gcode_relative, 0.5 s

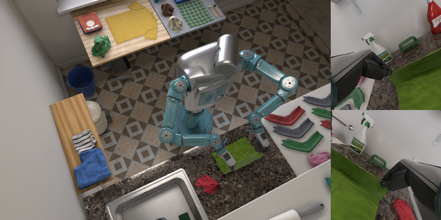R 596 -122 1014, 36 20 -91, 93 5 37, 0, tips 12 43 124, 21 46 124, 4 49 126. L 590 91 1017, 40 -10 -91, -90 -21 -38, 0, tips 13 -50 122, 21 -43 123, 4 -51 126. Base. Camera 673 -656 2539, -35 19 -92, 42 91 3

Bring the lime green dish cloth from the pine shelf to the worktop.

T1 G91 G1 X-49.9 Y-0.5 Z-33.8 A2.5 B-14.0 C-2.9 S0.0
T2 G91 G1 X-50.4 Y-1.8 Z-34.3 A1.9 B-14.1 C-5.6 S0.0
